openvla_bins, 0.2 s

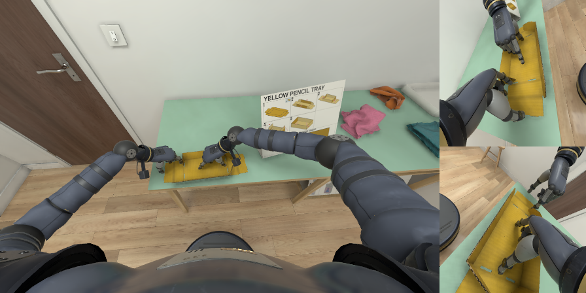R -35 93 746, 1 57 82, -99 12 -7, 73, tips 16 -12 122, 16 108 123, 6 44 74, -10 40 66, -21 39 60. L -218 91 712, 0 57 82, -84 44 -31, 49, tips 16 -3 124, 15 -91 126, 6 -44 75, -10 -40 66, -21 -40 60. Base. Head 0 55. Camera 675, 0 -57 -82

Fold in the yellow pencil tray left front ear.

128 128 128 128 128 128 154 128 128 128 128 127 128 128 128 128 128 128 128 128 128 128 112 138 116 128 128 128 130 128 128 128 128 128 128 128 128 128 128 128 128 128 128 128 128 128 128 128 128
